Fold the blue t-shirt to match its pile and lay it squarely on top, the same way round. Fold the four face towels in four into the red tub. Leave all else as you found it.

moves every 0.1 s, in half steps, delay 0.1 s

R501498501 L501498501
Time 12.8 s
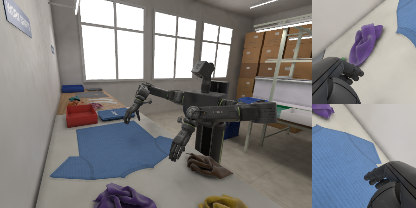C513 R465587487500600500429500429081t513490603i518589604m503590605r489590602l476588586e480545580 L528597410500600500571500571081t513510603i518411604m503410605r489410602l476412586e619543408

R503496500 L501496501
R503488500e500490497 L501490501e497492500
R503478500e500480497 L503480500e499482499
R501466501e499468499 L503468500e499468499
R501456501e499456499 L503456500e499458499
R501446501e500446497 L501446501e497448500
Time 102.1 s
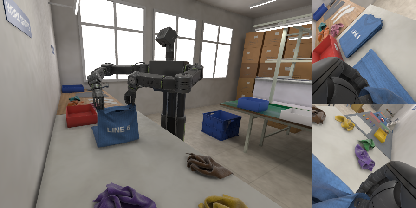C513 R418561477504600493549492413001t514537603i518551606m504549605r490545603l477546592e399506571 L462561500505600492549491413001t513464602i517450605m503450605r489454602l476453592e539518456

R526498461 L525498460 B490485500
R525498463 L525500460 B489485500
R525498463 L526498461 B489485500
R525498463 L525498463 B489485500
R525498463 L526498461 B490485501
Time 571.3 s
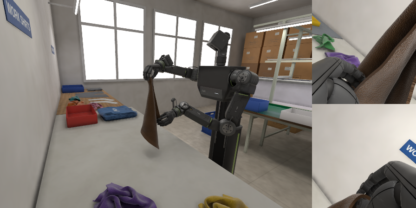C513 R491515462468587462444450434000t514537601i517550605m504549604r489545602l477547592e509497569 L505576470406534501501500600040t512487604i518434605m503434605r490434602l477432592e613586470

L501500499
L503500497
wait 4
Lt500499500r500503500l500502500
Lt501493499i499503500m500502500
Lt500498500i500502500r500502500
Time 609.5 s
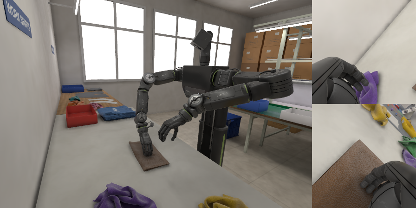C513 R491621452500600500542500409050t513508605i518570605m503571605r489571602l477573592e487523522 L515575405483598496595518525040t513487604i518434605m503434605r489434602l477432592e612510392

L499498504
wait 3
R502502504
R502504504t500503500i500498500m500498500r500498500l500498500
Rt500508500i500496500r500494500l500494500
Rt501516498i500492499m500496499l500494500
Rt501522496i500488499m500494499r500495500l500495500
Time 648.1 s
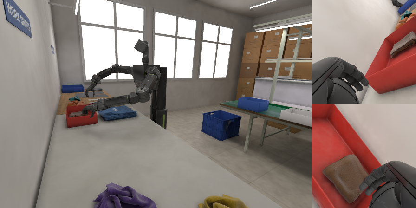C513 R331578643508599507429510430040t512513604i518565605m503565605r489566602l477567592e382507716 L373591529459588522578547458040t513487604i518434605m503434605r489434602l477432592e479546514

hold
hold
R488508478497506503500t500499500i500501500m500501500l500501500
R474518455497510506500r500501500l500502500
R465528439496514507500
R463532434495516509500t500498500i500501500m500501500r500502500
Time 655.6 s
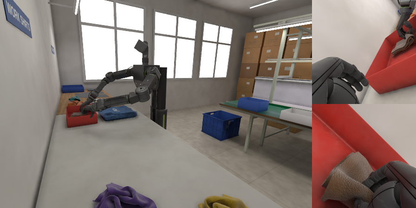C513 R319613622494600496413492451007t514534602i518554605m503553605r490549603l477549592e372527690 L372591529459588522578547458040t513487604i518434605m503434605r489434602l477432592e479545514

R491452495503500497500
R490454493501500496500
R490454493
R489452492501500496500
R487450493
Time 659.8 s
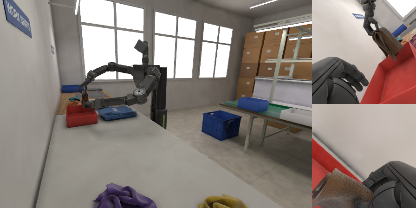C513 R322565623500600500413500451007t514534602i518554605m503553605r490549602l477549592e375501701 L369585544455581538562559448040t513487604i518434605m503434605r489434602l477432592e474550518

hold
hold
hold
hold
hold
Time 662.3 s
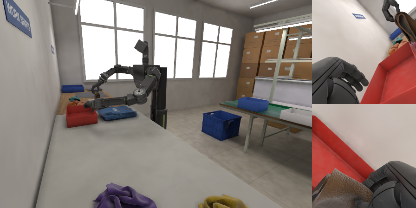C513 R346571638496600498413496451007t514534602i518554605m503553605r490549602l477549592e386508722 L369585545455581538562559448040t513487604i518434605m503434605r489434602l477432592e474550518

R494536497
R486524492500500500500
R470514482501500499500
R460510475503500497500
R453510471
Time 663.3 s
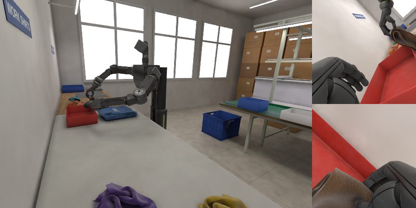C513 R332580630500600499413500451007t514534602i518554605m503553605r490549602l477549592e378508709 L369585545455581538562559448040t513487604i518434605m503434605r489434602l477432592e474550518

R468518481501500499500
R470520482501500499500
R470520482501500499500
R471522484
R470526482501500499500
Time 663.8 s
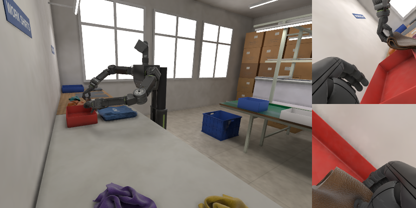C513 R326584627501600501413502450007t514534602i518554605m503553605r490549602l477549592e374510702 L369585544455581538562558448040t513487604i518434605m503434605r489434602l477432592e474550518

R470528482
R470534482501500499500
R473536482
R471540484
R474540484500500500500
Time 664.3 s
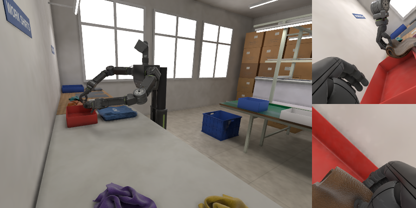C513 R319592623503600502413503450007t514534602i518554605m503553605r490549602l477549592e372513694 L369585544455581538562558448040t513487604i518434605m503434605r489434602l477432592e474550518

R483530489
hold
hold
hold
hold
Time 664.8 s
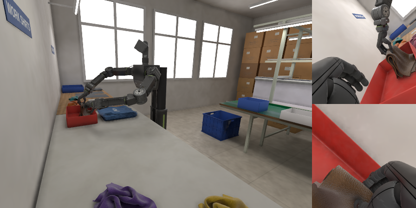C513 R317595622503600501413503450007t514534602i518554605m503553605r490549602l477549592e371515690 L369585544455581538562559448040t513487604i518434605m503434605r489434602l477432592e475550518

hold
hold
hold
hold
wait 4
R481498488
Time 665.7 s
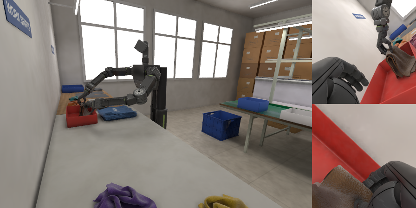C513 R317595622503600501413503450007t514534602i518554605m503553605r490549602l477549592e371516691 L369585544455581538562559448040t513487604i518434605m503434605r489434602l477432592e474550518

R458498474499500504500
R436500460496500507500e489512428
R423506456495502509500
R421510455495502511500
R428514459495500511500
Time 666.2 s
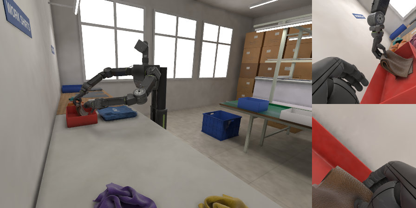C513 R305596615500600499413499451007t514534602i518554605m503553605r490549602l477549592e369519678 L369585544455581538562558448040t513487604i518434605m503434605r489434602l477432592e474550518

R448516470495500511500
R466518481495500509500
hold
R494506497
hold
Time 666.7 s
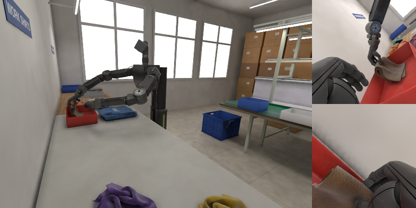C513 R297599610495600497413494451006t514534602i518554605m503553605r490549602l477549592e370525670 L369585544455581538562559448040t513487604i518434605m503434605r489434602l477432592e475550518

R503498500500500503500
hold
hold
Rm501494498
hold
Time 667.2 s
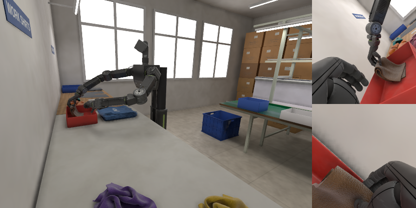C513 R297599610494600497413493451006t514534602i517554605m504552605r490548602l477549592e370525669 L369585544455581538562559448040t513487604i518434605m503434605r489434602l477432592e475550518

hold
Ri499488496
hold
Rr500499500
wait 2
R506514503
R507530504
R509542503
R509548503
R510548504
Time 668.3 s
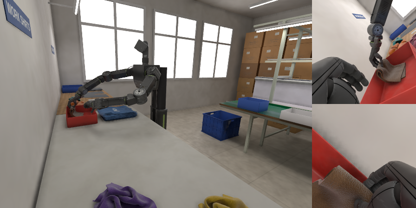C513 R297605610494600497413493451006t514534602i517554605m504552605r490548602l477549592e371529668 L369585544455581538562559448040t513487604i518434605m503434605r489434602l477432592e475550518

R511548505
R513544507
R514540505
R513534507
R511526505
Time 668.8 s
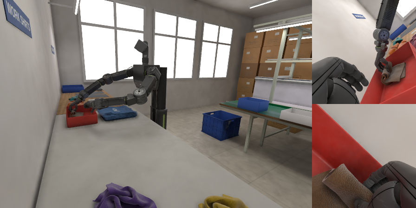C513 R299614611494600497413493451006t514534602i517554605m504552605r490548602l477549592e372535666 L369585544455581538562559448040t513487604i518434605m503434605r489434602l477432592e475550518

R509518505
hold
hold
hold
R506488503
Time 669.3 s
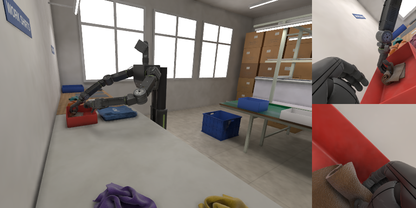C513 R299616611493600496413493451006t514534602i517554605m504552605r490548602l477549592e373536665 L370585544455581538562559448040t513487604i518434605m503434605r489434602l477432592e474550518

R506472503500500497500e490474510
R506458503
R506452503
R507448501501500499500
R507448501
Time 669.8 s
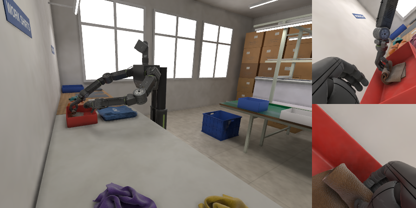C513 R300608612495600497413494451006t514534602i517554605m504552605r490548602l477549592e371530669 L369585544455581538562559448040t513487604i518434605m503434605r489434602l477432592e475550518

R510450504503500497500
R511452505
R519452510501500496500
R524452512
R530454518e497458538
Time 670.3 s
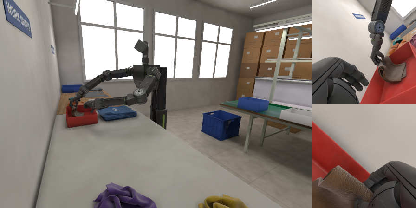C513 R302600613497600498413496451006t514534602i517554605m504552605r490548602l477549592e369523675 L369585544455581538562559448040t513487604i518434605m503434605r489434602l477432592e475550518

R534454519501500499500
R536458520503500497500
R539460520
R542462523501500496500
R547464526
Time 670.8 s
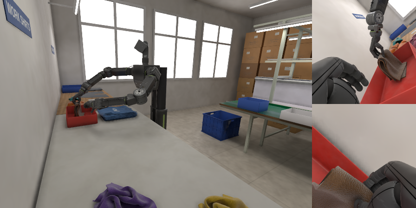C513 R309591617498600499413498451006t514534602i517554605m504552605r490548602l477549592e370515684 L369585544455581538562559448040t513487604i518434605m503434605r489434602l477432592e475550518

R553466529
R556468531501500499500
R559474531503500497500
R556480531
R554488530e514486541
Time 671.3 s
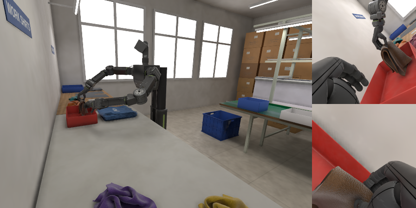C513 R320586623499600500413499451006t514534602i517554605m504552605r490548602l477549592e372511696 L369585544455581538562559448040t513487604i518434605m503434605r489434602l477432592e475550518

R550494529
R547498526
R544502523
R531502516
hold
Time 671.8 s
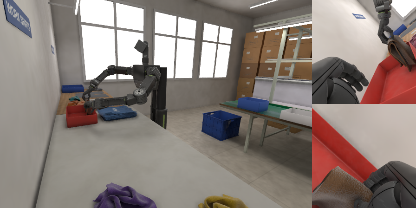C513 R328586628500600500413500451006t514534602i517554605m504552605r490548602l477549592e375510703 L369585545455581538562559448040t513487604i518434605m503434605r489434602l477432592e474550518

hold
hold
hold
hold
hold
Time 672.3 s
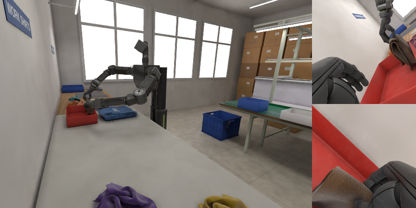C513 R329586628500600500413500451006t514534602i517554605m504552605r490548602l477549592e375510704 L369585544455581538562559448040t513487604i518434605m503434605r489434602l477432592e474550518

hold
hold
hold
hold
hold
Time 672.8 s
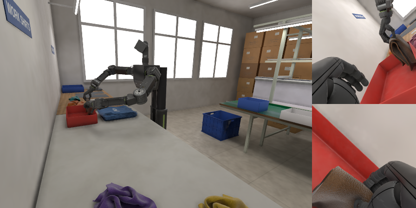C513 R329586628500600500413500451006t514534602i517554605m504552605r490548602l477549592e375510704 L369585544455581538562559448040t513487604i518434605m503434605r489434602l477432592e474550518

hold
R503512500
R500524500
R496534496500500497500
R487534493
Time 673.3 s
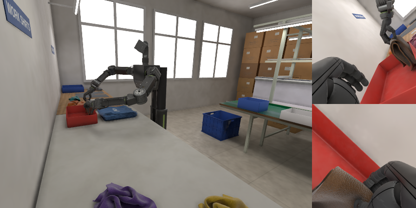C513 R328590628501600500413501451006t514534602i517554605m504552605r490548602l477549592e375512703 L369585545455581538562559448040t513487604i518434605m503434605r489434602l477432592e474550518

R477528486500500497500
R468522481501500499500
R460518475501500499500
R454518473503500497500
R453518471e483510437
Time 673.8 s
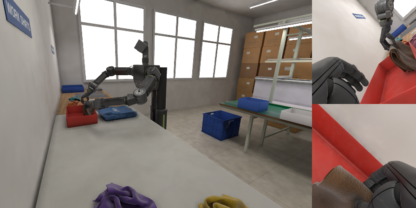C513 R320595623503600501413503450006t514534602i517554605m504552605r490548602l477549592e372514695 L369585544455581538562558448040t513487604i518434605m503434605r489434602l477432592e474550518

R453520471e486510437
R456524474
R460526475
R473518485
hold
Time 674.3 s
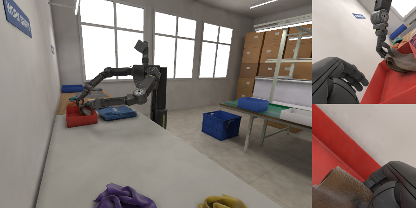C513 R312599619504600502413504450006t514534602i517553605m504552605r490548602l477549592e370517683 L369585544455581538562559448040t513487604i518434605m503434605r489434602l477432592e475550518

hold
hold
R503498500
hold
hold
hold
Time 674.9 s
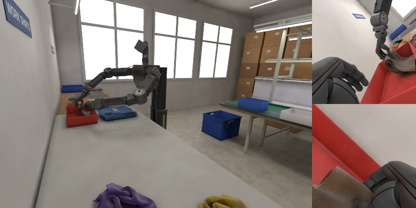C513 R312600618503600502413504450006t514534602i517553605m504552605r490548602l477549592e369518683 L369585544455581538562559448040t513487604i518434605m503434605r489434602l477432592e475550518

R500498500
hold
hold
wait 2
R490512493
R478526485
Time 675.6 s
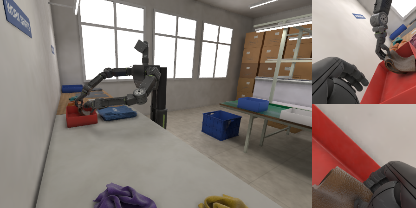C513 R311600618503600502413504451006t514534602i517553605m504552605r490548602l477549592e369518682 L369585544455581538562559448040t513487604i518434605m503434605r489434602l477432592e475550518

R468540481
R467544479
R470546482499500501500
R474546484499502504500
R479546488497502506500
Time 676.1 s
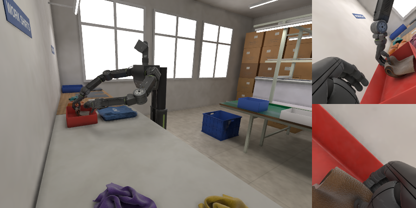C513 R304609614503600501413504450006t514534602i517553605m504552605r490548602l477549592e370527671 L369585544455581538562559448040t513487604i518434605m503434605r489434602l477432592e475550518

R483542489496500507500
R487536493497500506500t501513495
R490528496t501512495
R494518497497500506500t500507498i500491498m500497499r500501500l500501500
R497508500497500509500t499497501i501497499m500501500r500505500l500505500
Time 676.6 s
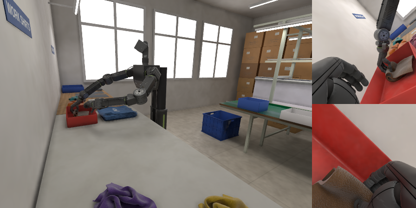C513 R301616612500600500413500451007t514534602i517554605m504552605r490548602l477549592e373536665 L369585544455581538562559448040t513487604i518434605m503434605r489434602l477432592e475550518

R499500499495500511500t498488502i501503500m499505500r500508500l500510500
R499496499492500514500t498490502i500501500m499502500r500506500l500507500
R494494497490502519500t499487502i500505500m500505500r500507500l500507500
R494494494489500520500t499490501m500503500
R494492494488500521500t500495500
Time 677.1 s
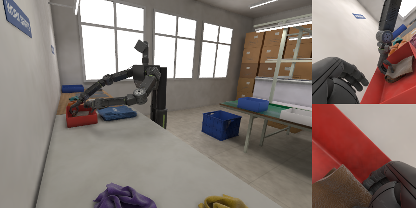C513 R299617611491600496413490451023t513522604i518557605m503557605r490557602l477559592e372536666 L369585544455581538562559448040t513487604i518434605m503434605r489434602l477432592e475550518

R496488493486498520500t500500499i500501500
R496478496488500519500t500502500
R500466497489500517500t500504500i500498500m500498500r500498500l500498500
R506454506490500516500t501507499i500496499r500494500l500494500
R514446508492500514500t501513497i500493498m500496499
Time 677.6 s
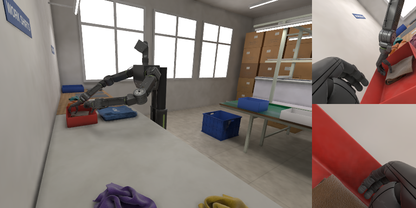C513 R297612610477597487416474453023t513522604i518557605m503557605r490557602l477559592e373539673 L369585544455581538562559448040t513487604i518434605m503434605r489434602l477432592e475550518

R523442514493500513500t500502500i500497500m500497500r500498500l500498500
R529448516495500511500t500503500i500499500m500499500
R524464515t499495502i500502502m500499501
Rt500502500i500499500m500499500
R509492503499498501500t501510497i500495499m500496499
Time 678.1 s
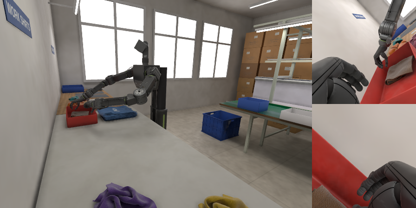C513 R301603612471594484418466454017t513526604i518555605m503555605r490555602l477557592e374538685 L369585545455581538562559448040t513487604i518434605m503434605r489434602l477432592e475550518

R503498500499500501500t500498500i500500499m500501500
Ri500502500m500501500
Ri500503501
hold
hold
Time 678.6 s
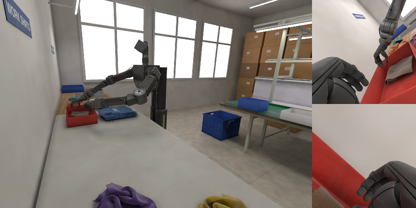C513 R301603612470594483418466454018t513524604i518555605m503555605r490555602l477557592e374538686 L369585544455581538562559448040t513487604i518434605m503434605r489434602l477432592e475550518

R525498499503504494500t500496500i500504500m500504500r500503500l500504500
R548498499505508489500
R565500496508510483500t500493500i500507500m500507500r500507500l500507500
R571502496510510481500t500497500i500502500m500502500r500503500l500503500
R566504497510512481500t500493500i500507500m500507500r500507500l500507500
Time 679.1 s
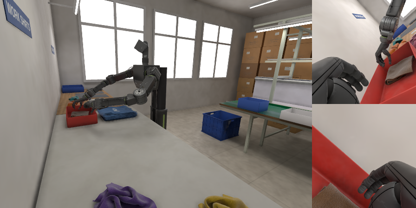C513 R311603612478597489413475457030t512518604i518560605m503560605r490561602l477563592e374536688 L369585544455581538562559448040t513487604i518434605m503434605r489434602l477432592e475550518

R561506497510512481500e496486496
R556508496507512484500
R552512495505512489500
R548520496504512490500
R544526498503512491500
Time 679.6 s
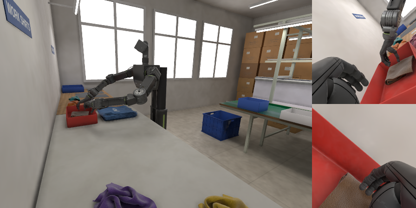C513 R322606611486599494408485464040t512513604i518566605m503566605r490566602l477568592e374536688 L369585544455581538562559448040t513487604i518434605m503434605r489434602l477432592e474550518

R541532498503512491500
R537532499504512493500
R527526498503508494500
hold
hold
